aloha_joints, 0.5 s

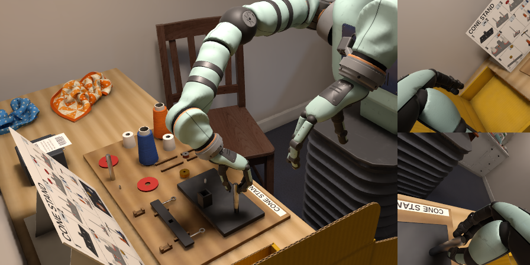R joints 109 14 -128 48 -29 88 35, 505 23 107, 1 0 -100, -79 62 0, 13, tips 13 25 105, 20 51 105, 5 49 105. L joints 89 84 -52 113 113 -101 83, 501 269 359, 0 0 -100, -100 0 0, 81, tips 13 10 103, 18 -89 104, 3 -90 105. Torso joints 240. Base. Camera 892 671 747, -36 -76 -54, -88 46 -6
[1.562, 1.474, -0.903, 1.979, 1.976, -1.756, 1.449, 1.00, 0.013, 0.010, 0.103, 0.018, -0.089, 0.104, 0.003, -0.090, 0.105, 1.906, 0.249, -2.227, 0.844, -0.499, 1.543, 0.606, 0.16, 0.013, 0.025, 0.105, 0.020, 0.051, 0.105, 0.005, 0.049, 0.105, 0.240, 0.000, 0.000, 0.000]

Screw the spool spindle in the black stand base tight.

[1.565, 1.473, -0.903, 1.978, 1.979, -1.760, 1.451, 1.00, 0.013, 0.010, 0.103, 0.018, -0.089, 0.104, 0.003, -0.090, 0.105, 1.884, 0.208, -2.220, 0.757, -0.582, 1.671, 0.490, 0.00, 0.014, 0.038, 0.100, 0.019, 0.044, 0.103, 0.005, 0.043, 0.103, 0.240, 0.000, 0.000, 0.000]
